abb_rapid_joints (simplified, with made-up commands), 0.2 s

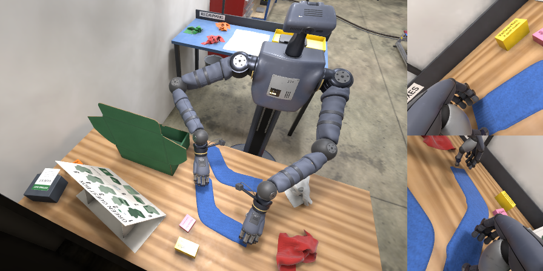R joints 52 62 -75 107 48 -44 32, 525 -257 50, 0 0 -100, 92 38 0, 50, tips 15 14 124, 21 79 125, 4 80 125, -12 80 122, -28 82 109. L joints 65 1 -75 47 37 -54 45, 708 -18 51, 0 0 -100, -99 15 0, 50, tips 15 -14 124, 21 -79 125, 4 -79 125, -12 -80 122, -28 -82 109. Torso joints 724. Base. Camera 1003 -134 962, -62 -18 -76, -30 95 2
T_ROB_R: MoveAbsJ [51.6,62.2,-74.5,106.7,48.5,-44.0,32.1], v10, fine, tool0;
T_ROB_R: g_MoveTo 50.0;
T_ROB_R: Set_thumb [14.6,14.3,124.0];
T_ROB_R: Set_index [21.0,79.1,125.2];
T_ROB_R: Set_middle [4.1,79.5,125.2];
T_ROB_R: Set_ring [-12.4,80.2,121.7];
T_ROB_R: Set_little [-27.7,81.8,109.2];
T_ROB_L: MoveAbsJ [65.4,1.1,-74.7,46.7,36.8,-54.3,44.9], v10, fine, tool0;
T_ROB_L: g_MoveTo 50.0;
T_ROB_L: Set_thumb [15.1,-14.4,124.1];
T_ROB_L: Set_index [21.0,-79.3,125.5];
T_ROB_L: Set_middle [4.1,-79.5,125.2];
T_ROB_L: Set_ring [-12.4,-80.1,121.6];
T_ROB_L: Set_little [-27.7,-81.9,109.2];
Set_torso [724.0];
Set_base [0.0,0.0,0.0];

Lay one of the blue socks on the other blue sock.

T_ROB_R: MoveAbsJ [49.8,61.0,-74.9,104.7,46.5,-42.1,32.6], v100, fine, tool0;
T_ROB_R: g_MoveTo 49.8;
T_ROB_R: Set_thumb [14.7,14.2,124.0];
T_ROB_R: Set_index [21.0,79.1,125.1];
T_ROB_R: Set_middle [4.1,79.4,124.8];
T_ROB_R: Set_ring [-12.5,80.0,121.7];
T_ROB_R: Set_little [-27.3,82.4,109.1];
T_ROB_L: MoveAbsJ [64.2,-0.5,-74.8,42.9,36.1,-51.6,44.3], v100, fine, tool0;
T_ROB_L: g_MoveTo 49.8;
T_ROB_L: Set_thumb [15.2,-14.1,124.1];
T_ROB_L: Set_index [20.9,-78.9,125.6];
T_ROB_L: Set_middle [4.1,-79.9,125.4];
T_ROB_L: Set_ring [-12.4,-80.2,121.6];
T_ROB_L: Set_little [-27.3,-82.4,109.1];
